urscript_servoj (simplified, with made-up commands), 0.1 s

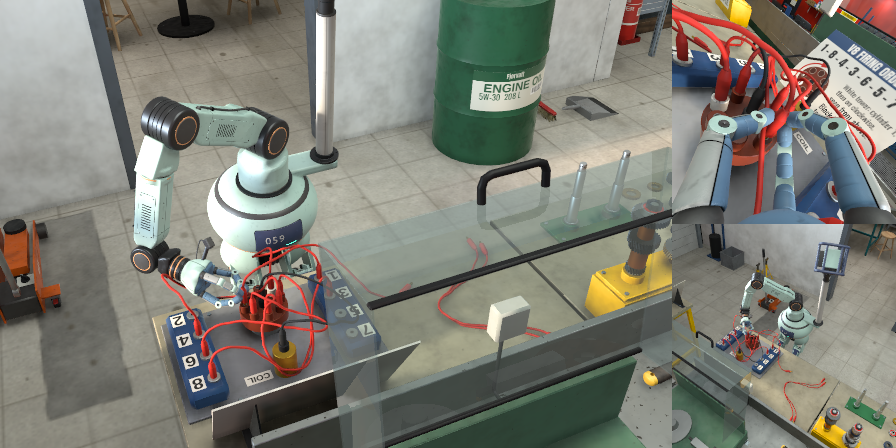R joints 57 50 114 78 87 -79, 377 -199 139, 69 69 -21, 71 -71 0, 11, tips 0 -21 146, 10 5 144, -7 5 144. Torso joints 282. Base. Camera 1617 -423 1280, -74 29 -60, 38 92 -3
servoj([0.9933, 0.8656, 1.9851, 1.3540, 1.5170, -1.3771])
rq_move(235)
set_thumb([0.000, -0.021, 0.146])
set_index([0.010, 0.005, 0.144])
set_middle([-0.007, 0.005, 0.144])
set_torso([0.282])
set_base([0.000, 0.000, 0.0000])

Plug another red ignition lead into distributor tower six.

servoj([0.9902, 0.8711, 1.9828, 1.3565, 1.5093, -1.3795])
rq_move(255)
set_thumb([0.001, -0.004, 0.138])
set_index([0.005, -0.006, 0.139])
set_middle([-0.010, -0.003, 0.142])
set_base([0.000, 0.000, -0.0001])
